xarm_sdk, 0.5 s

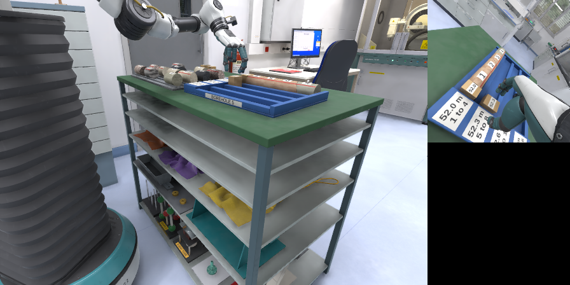R 407 -613 960, 0 -1 -100, -45 -89 1, 58, tips 15 10 124, 23 83 125, 7 83 125, -10 40 66, -21 39 59. Base. Camera -472 -853 1060, 86 31 -41, 34 -94 1
arm.set_servo_cartesian([406.9, -613.5, 960.1, 179.4, 0.0, -26.5])
arm.set_gripper_position(509)
arm.move_thumb(15.2, 10.1, 124.0)
arm.move_index(23.4, 82.6, 125.3)
arm.move_middle(6.5, 82.7, 125.2)
arm.move_ring(-9.7, 40.3, 65.9)
arm.move_little(-20.9, 39.1, 59.4)
base.move(0.0, 0.0, 0.0)

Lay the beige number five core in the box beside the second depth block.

arm.set_servo_cartesian([397.6, -514.5, 975.5, 177.4, 0.4, 8.7])
arm.set_gripper_position(515)
arm.move_thumb(14.9, 9.9, 124.0)
arm.move_index(23.3, 82.7, 125.3)
arm.move_ring(-9.8, 40.5, 66.0)
arm.move_little(-20.6, 39.1, 59.4)
base.move(0.1, 0.0, 0.0)
